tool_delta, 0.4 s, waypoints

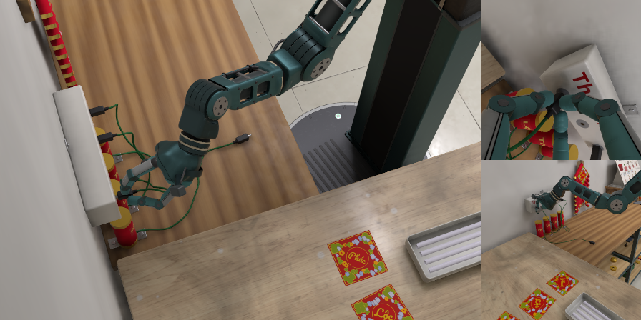R -212 1253 604, -83 47 -29, -51 -45 74, 13, tips 0 -19 151, 6 3 149, -17 10 151. Base. Camera 1479, 0 88 47, 100 0 0

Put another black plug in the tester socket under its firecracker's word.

R495497498494511500511t500498502i511507503m499500500 B500500500
